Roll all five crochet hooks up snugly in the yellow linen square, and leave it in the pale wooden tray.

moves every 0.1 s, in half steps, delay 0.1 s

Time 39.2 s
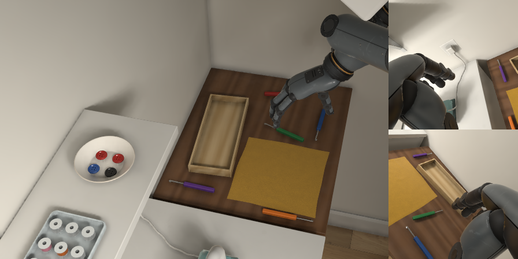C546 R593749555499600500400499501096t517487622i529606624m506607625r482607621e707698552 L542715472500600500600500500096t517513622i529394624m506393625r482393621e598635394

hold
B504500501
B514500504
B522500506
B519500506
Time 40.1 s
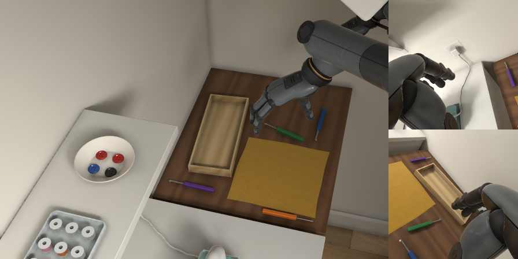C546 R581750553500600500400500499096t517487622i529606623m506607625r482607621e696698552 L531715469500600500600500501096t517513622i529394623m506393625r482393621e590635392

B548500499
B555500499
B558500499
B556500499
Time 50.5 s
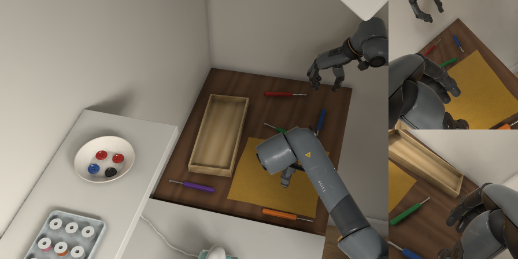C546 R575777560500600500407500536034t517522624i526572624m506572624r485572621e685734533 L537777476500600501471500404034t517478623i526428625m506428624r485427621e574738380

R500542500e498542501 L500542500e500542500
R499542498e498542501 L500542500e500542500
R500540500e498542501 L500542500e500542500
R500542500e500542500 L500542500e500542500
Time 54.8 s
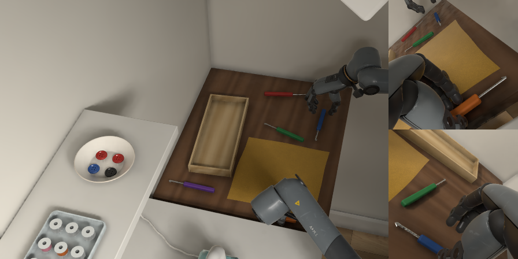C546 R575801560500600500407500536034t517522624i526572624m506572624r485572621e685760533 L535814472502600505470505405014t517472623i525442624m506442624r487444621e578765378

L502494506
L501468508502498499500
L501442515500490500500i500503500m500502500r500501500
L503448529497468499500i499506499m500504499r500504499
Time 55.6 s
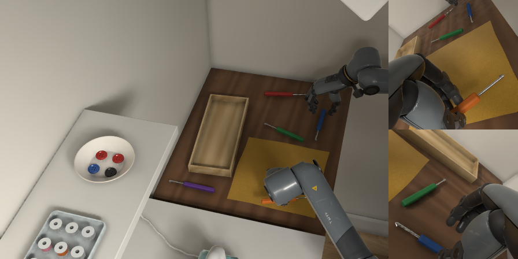C546 R575801560500600500407500536034t517522624i526572624m506572624r485572621e685760533 L535803482501600504504504400008t517469623i524443624m506444624r487446620e582769383

L505496564498430501500r500500501e554532580
L505504564496430501500e538522577
L505508564496430500500m500502499r500501499e505510564
L505512564496430500500r500503499e482500558
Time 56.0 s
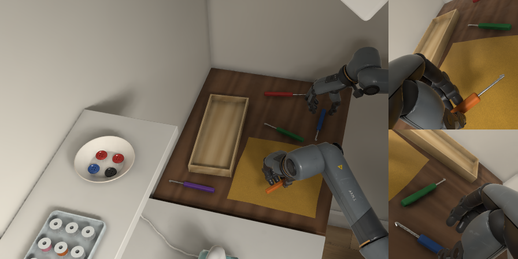C546 R575801560500600500407500536034t517522624i526572624m506572624r485572621e685760533 L536802495501600502553502415008t517468623i524443624m506444624r487445622e592776399

L505518562496432501500e470494561
L504522556498440501500t500489497r500501500e465490558
L504526545498452501500e465488550
L502534527500472500500e469488525
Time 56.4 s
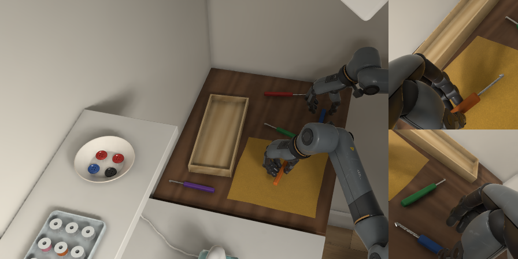C546 R575801560500600500407500536034t517522624i526572624m506572624r485572621e685760533 L537806508501600500587500451008t517468623i524443624m506444624r487446621e586775412

L501538508500490500500e472490500
L499526498500498500500e482496492
L499510498
hold
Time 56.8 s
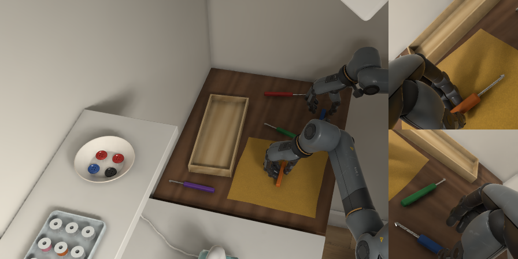C546 R575801560500600500407500536034t517522624i526572624m506572624r485572621e685760533 L537813512500600500593500462008t517468623i524443624m506444624r487445621e581773415

hold
Lt500494499i500504499m500501500e495496498
L500502500t499500500i500501500m500501500r500501500e488494496
Lt500501500i500499500m500499500r500499500e483494496
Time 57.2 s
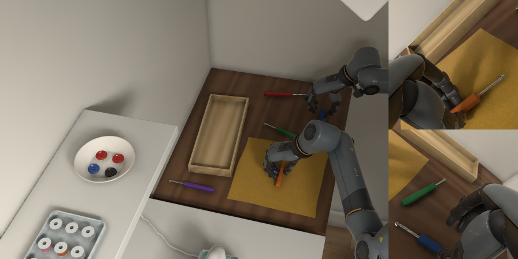C546 R575801560500600500407500536034t517522624i526572624m506572624r485572621e685760533 L538813512500600500593500462009t516469623i524443624m506444624r487445621e580773414

Lt500501500i500498500m500498500r500498500e483494496
L500496500t500501500i500497500m500497500r500497500
L500490500t500502500i500497500m500497500r500497500
L500468500t500508500i501490500m500489500r499491499
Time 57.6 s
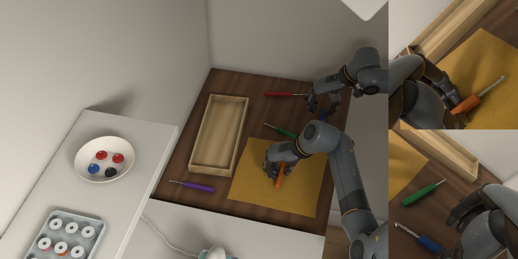C546 R575801560500600500407500536034t517522624i526572624m506572624r485572621e685760533 L537813512500600500593500462013t516471624i525441624m506442624r487443622e577771413

L499446496500502500500i501489500m500488500r499487499
L494440472500510500500i501491501m500490501r499488500e500502477
L488448445500522500500r499492500
L482460419500532500500i500498500
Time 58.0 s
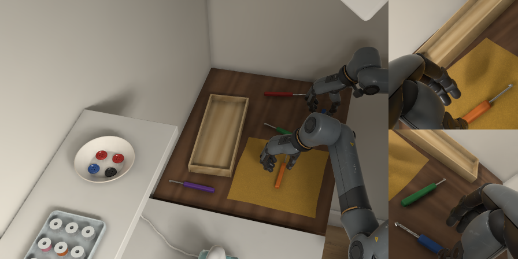C546 R575801560500600500407500536034t517522624i526572624m506572624r485572621e685760533 L537803510500600500591500459031t516478624i526430624m506430624r485431621e577771412

L477466402500540500500m500499500
L476472393500542500500
L477474395499542498500
L479476395499542498500e490442378
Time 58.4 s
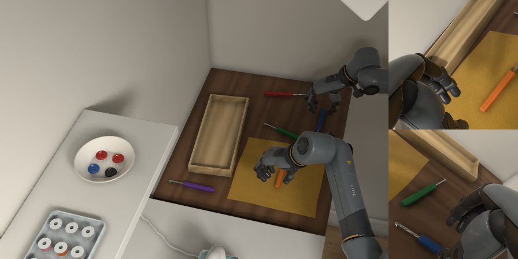C546 R575801560500600500407500536034t517522624i526572624m506572624r485572621e685760533 L533795490500600500577500436034t516479623i526428624m506428625r485428621e575768389

L477478395500544500500
L476480393500544500500
L478482397499540498500
L481486415501534497500
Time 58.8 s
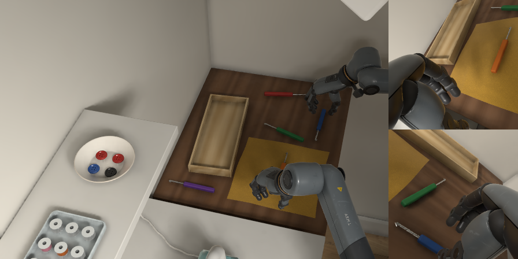C546 R575801560500600500407500536034t517522624i526572624m506572624r485572621e685760533 L528791467500600500552500414034t516479623i526428624m506428625r485428621e574753364

L485490437502526499500
L491494465
L496498489499504498500
hold
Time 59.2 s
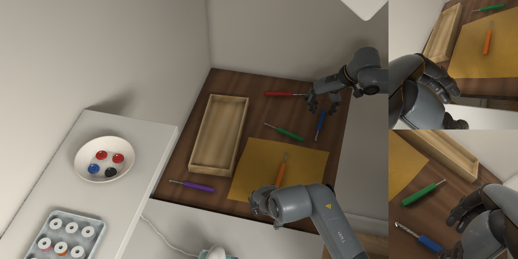C546 R575801560500600500407500536034t517522624i526572624m506572624r485572621e685760533 L525788453500600501534501406034t516479623i526428624m506428625r485428621e575739351

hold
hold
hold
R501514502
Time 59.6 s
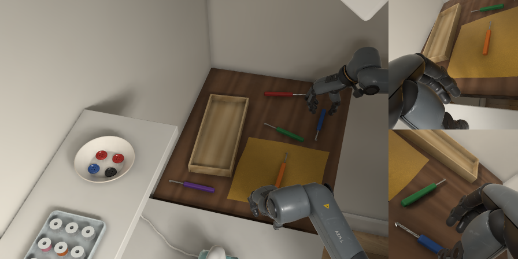C546 R575801560500600500407500536034t517522624i526572624m506572624r485572621e685760533 L525788453501600500534500406034t516479623i526428624m506428625r485428621e574739351

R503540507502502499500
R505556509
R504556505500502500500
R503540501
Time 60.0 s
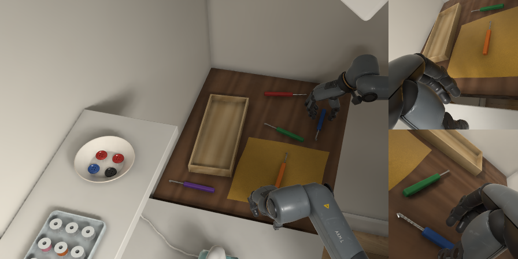C546 R575809562500600500407500537034t517522624i526572624m506572624r485572621e685760532 L525788453501600500534500406034t516479623i526428624m506428625r485428621e574739351

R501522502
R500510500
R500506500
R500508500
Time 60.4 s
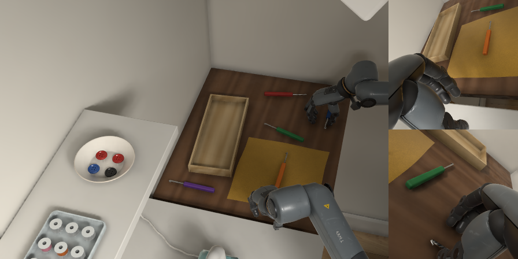C546 R575814562500600500407500537034t517521624i526572624m506572624r485572621e685761530 L525788453501600500534500406034t516479623i526428624m506428625r485428621e574739351

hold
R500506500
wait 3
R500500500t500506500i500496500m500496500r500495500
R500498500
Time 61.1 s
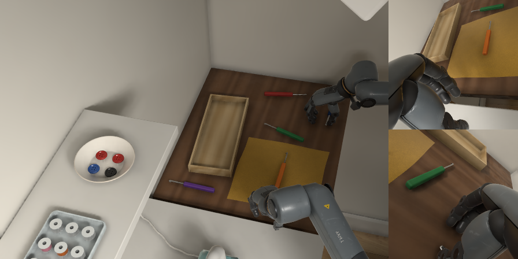C546 R575814562500600500407500537034t517521624i526572624m506572624r485572621e684761530 L525788453501600500534500406034t516479623i526428624m506428625r485428621e574739351

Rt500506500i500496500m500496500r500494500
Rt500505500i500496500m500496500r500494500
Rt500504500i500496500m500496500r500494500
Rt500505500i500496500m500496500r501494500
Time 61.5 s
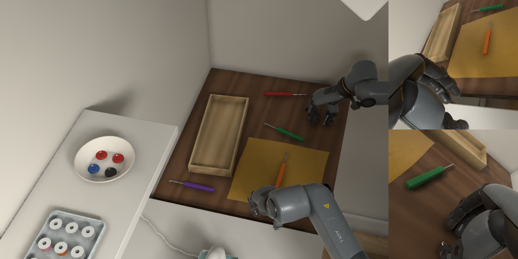C546 R575813562500600500407500537022t517528624i525566624m506567624r486564621e685761530 L525788453501600500534500406034t516479623i526428624m506428625r485428621e574739351

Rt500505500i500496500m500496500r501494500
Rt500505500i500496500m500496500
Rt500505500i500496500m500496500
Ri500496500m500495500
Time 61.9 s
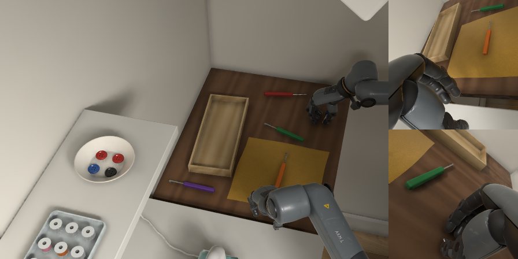C546 R575813562500600500407500537011t517534624i525561625m506562624r486558621e685761530 L525788453501600500534500406034t516479623i526428624m506428625r485428621e574739351

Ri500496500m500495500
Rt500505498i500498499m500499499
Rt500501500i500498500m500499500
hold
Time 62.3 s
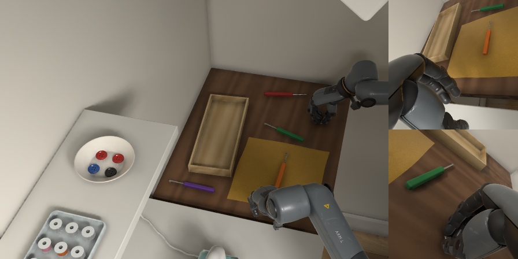C546 R575813562500600500407500537002t517538623i524557624m506558624r486557621e685761530 L525788453501600500534500406034t516479623i526428624m506428625r485428621e574739351

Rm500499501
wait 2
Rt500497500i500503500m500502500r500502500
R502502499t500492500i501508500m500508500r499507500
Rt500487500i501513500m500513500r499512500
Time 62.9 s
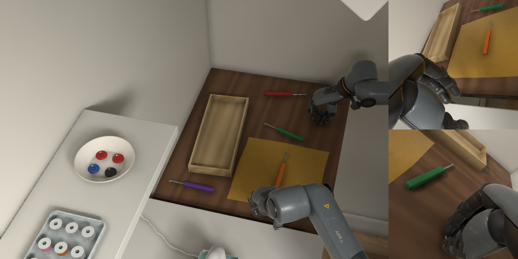C546 R575813562500600500407500537004t517537624i524557625m506557625r486558621e685761530 L525788453501600500534500406034t516479623i526428624m506428625r485428621e574739351

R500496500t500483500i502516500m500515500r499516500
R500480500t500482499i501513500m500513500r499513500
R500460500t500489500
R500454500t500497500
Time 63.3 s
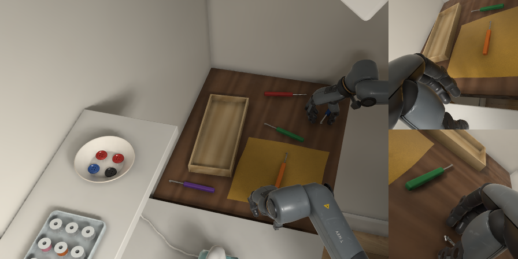C546 R575812562500600500407500537037t517519624i526574625m506573625r485574621e685761530 L525788453501600500534500406034t516479623i526428624m506428625r485428621e574739351

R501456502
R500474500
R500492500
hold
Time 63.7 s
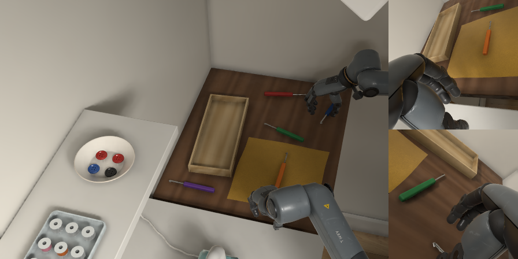C546 R576803562500600500407500537044t517516624i526577625m506577625r485577621e686760532 L525788453501600500534500406034t516479623i526428624m506428625r485428621e574739351

hold
R521492528499520498500
R541486557499542498500
R544494560500546500500
R538506550502538499500
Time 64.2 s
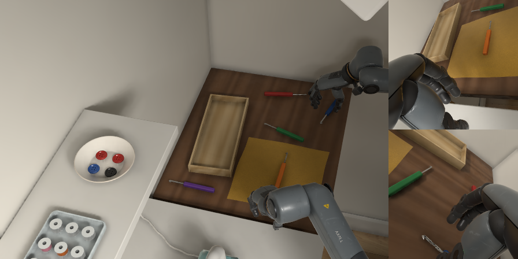C546 R580802568501600500414501551044t517516624i526577625m506577625r485577621e686760529 L525788453501600500534500406034t516479623i526428624m506428625r485428621e574739351

R522508530502524499500
R509504512 L500500500
R501500502
hold
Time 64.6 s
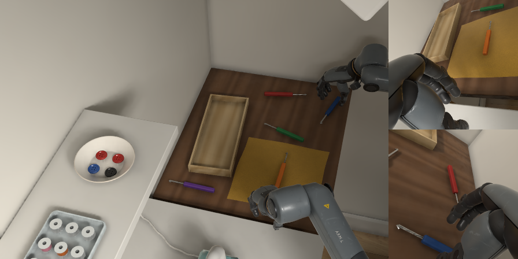C546 R585803575500600500425500566044t517516624i526577625m506577625r485577621e686762524 L525788453501600500534500406034t516479623i526428624m506428625r485428621e574739351

R500502500t500504500i500497500m500497500r500497500
R505516507t500506500i500495500m500495500r500495500
R509530514t500506500m500495500r500495500
R509536512t500505500i500495500m500495500r500494500
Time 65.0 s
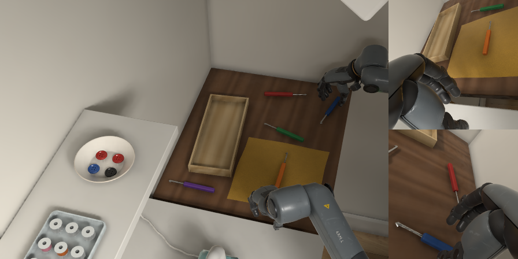C546 R586805576501600500425500566036t517520624i526573625m506574625r485573621e686762524 L525788453501600500534500406034t516479623i526428624m506428625r485428621e574739351

R505534507t500504500i500495500m500495500r500494500
R503530501t500504500i500495500m500495500r501494500
R500526500t500504500i500495500m500495500r501494500
R500516500t500505500i500495500m500495500r501494500
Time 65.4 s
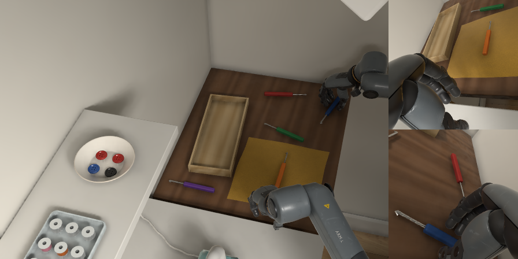C546 R587812577501600500425500566025t517525624i525567625m506567625r486566621e686762523 L525788453501600500534500406034t516479623i526428624m506428625r485428621e574739351

Rt500505500i500495500m500495500r500497500
Rt500505500i500495500m500494500r500501500
Rt500505500i500495500m500494500
Rt500505500i500495500m500495500
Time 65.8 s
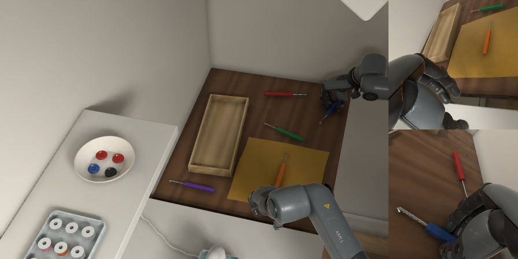C546 R587813577501600500425500566013t517531624i525561625m506561625r486563621e686762523 L525788453501600500534500406034t516479623i526428624m506428625r485428621e574739351

Ri500498500m500499500r500499500
Rt500506498i500498499m500498499r500498499
Rt501510496i500496498m500497498
Rt501513495i500494497m500496497r500498499
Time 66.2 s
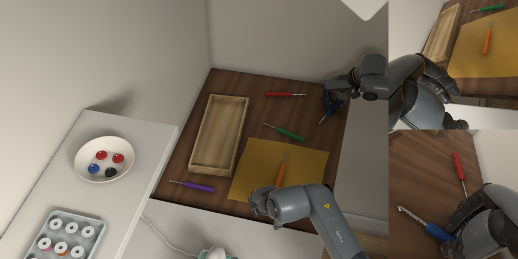C546 R587813577501600500425500566009t517533624i525559625m506559625r486563621e686762523 L525788453501600500534500406034t516479623i526428624m506428625r485428621e574739351

hold
R500500500i499493498m500495498
hold
R500496500
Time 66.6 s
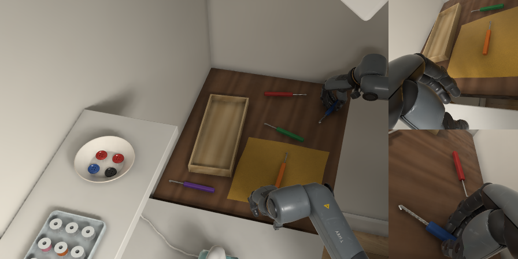C546 R587814577501600500425500566008t517535623i525559624m506560625r486562620e686762523 L525788453501600500534500406034t516479623i526428624m506428625r485428621e574739351

R497470497
R492446490499498498500
R471452464496494495500
R446468437495490491500
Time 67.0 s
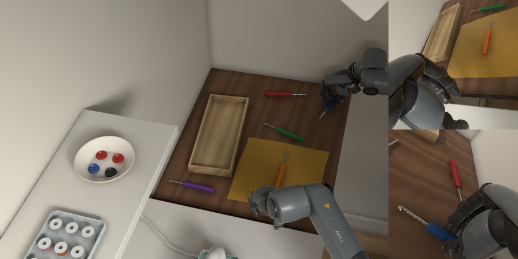C546 R586806575501600500424501565008t517535623i525559624m506559625r486562620e686762524 L525788453501600500534500406034t516479623i526428624m506428625r485428621e574739351

R431480419493488488500
R426486413492486486500
R425490411491486488500
R427492410491486488500
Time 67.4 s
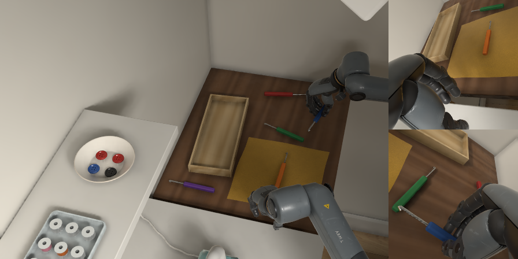C546 R571802558510599495419511557008t517535623i525559624m506559625r486561620e675768528 L525788453501600500534500406034t516479623i526428624m506428625r485428621e574739351

R427496410491486488500
R425498411491486488500
R425504409491486486500
R427508410492486486500e402512497
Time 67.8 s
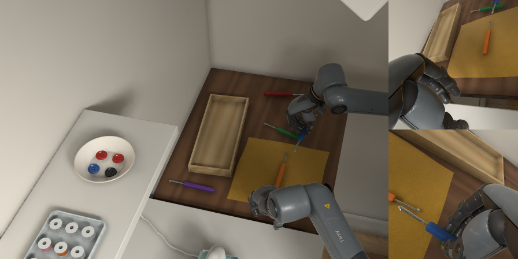C546 R555802538520598491415522548008t517535623i525559624m506559625r486561620e656774530 L525788453501600500534500406034t516479623i526428624m506428625r485428621e574739351

R427510410493486488500
R428512412492486490500
R439516425492488490500e423494501
R454522442495492493500e443490513
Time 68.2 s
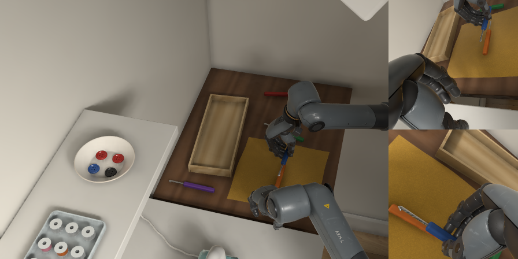C546 R540804519530595488413533538008t517535623i525559624m506559625r486561620e635776528 L525788453501600500534500406034t516479623i526428624m506428625r485428621e574739351

R476532471497496497500
R492536490t502511497
R500526500
hold
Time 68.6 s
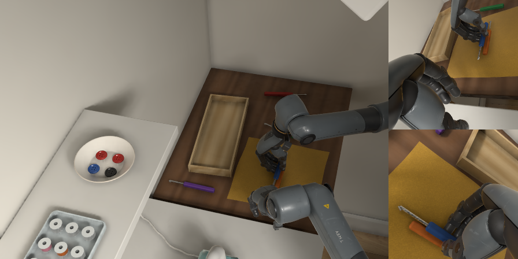C546 R535811513534593487413536534008t517535623i525559624m506559625r486561620e627774529 L525788453501600500534500406034t516479623i526428624m506428625r485428621e574739351

hold
hold
hold
hold
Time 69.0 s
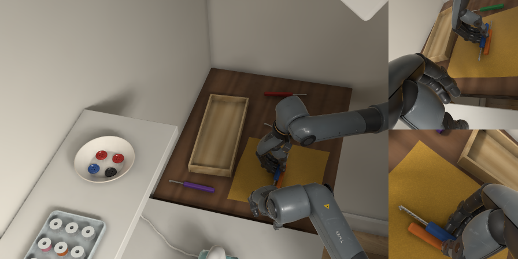C546 R535811513533593487413535535008t517534623i525559624m506559625r486561620e628775529 L525788453501600500534500406034t516479623i526428624m506428625r485428621e574739351

Rt501505499i500496499m500497499
R500502500t499500500i500499500m500499500
Rt500499500i500501500m500501500r500501500
Rt500499500i500502500m500502500r500502500
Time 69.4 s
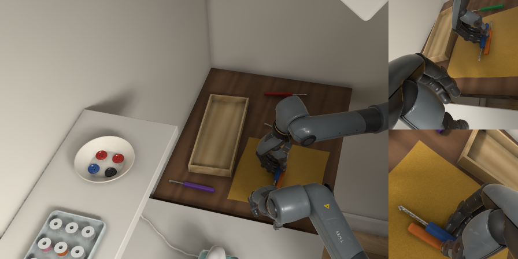C546 R535811513533594487413535535010t517533623i525559625m506559625r486562620e628775529 L525788453501600500534500406034t516479623i526428624m506428625r485428621e574739351

R502498499t500499500i500503500m500503500r500503500
R500492500500498500500t500498500i500503500m500503500r500504500
R493472498499492503500t500491500i501508500m500509500r499509500
R481456496497484503500t500486500i501513500m500513500r499512501
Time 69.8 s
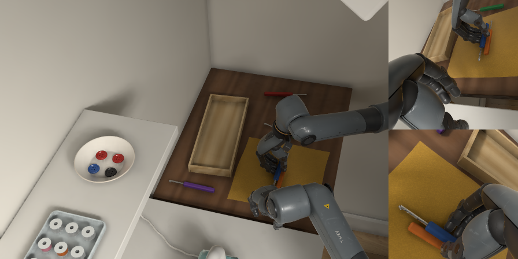C546 R535810513533594488413535533015t517531623i525563625m506563625r486565620e628775529 L525788453501600500534500406034t516479623i526428624m506428625r485428621e574739351

R462462489497466508500t500487500i501513500m500513500r499512501
R445478485494448513500r499506500
R437488481492440514500
R433490483492438514500
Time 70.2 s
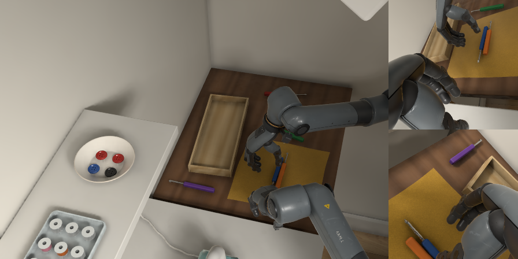C546 R526803510530595494405530505043t517517624i526576625m506577625r485578621e621772532 L525788453501600500534500406034t516479623i526428624m506428625r485428621e574739351

R433492483493438515500
R435494482491438516500
R435496482491438516500
R434498484491438516500
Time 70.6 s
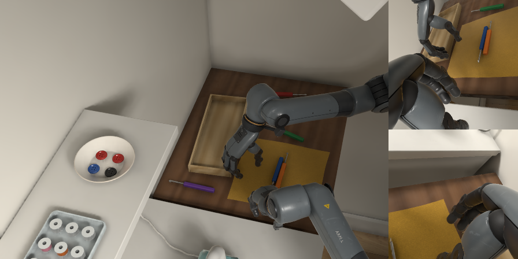C546 R512802507521598501411519460044t517517623i526577625m506577625r485577621e610767537 L525788453501600500534500406034t516479623i526428624m506428625r485428621e574739351

R434500484491438516500
R436502484491438516500
R435504482493438515500
R438506483493440515500
